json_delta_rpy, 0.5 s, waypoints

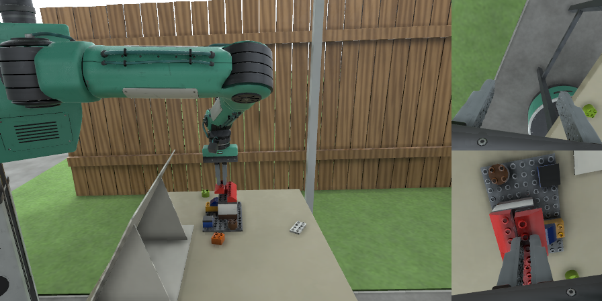R 534 -125 136, 1 0 -100, -86 52 -1, 9. L 743 224 212, -1 0 -100, -28 -96 0, 73. Base. Camera 95 -943 521, 47 84 -29, 87 -50 -4

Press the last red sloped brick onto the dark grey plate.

{"right": {"position": {"x": -0.4, "y": -0.9, "z": -2.4}, "rotation": {"roll": 0.0, "pitch": -0.1, "yaw": -0.2}, "grip": 0.00}, "left": {"position": {"x": -0.1, "y": -0.1, "z": 0.1}}}
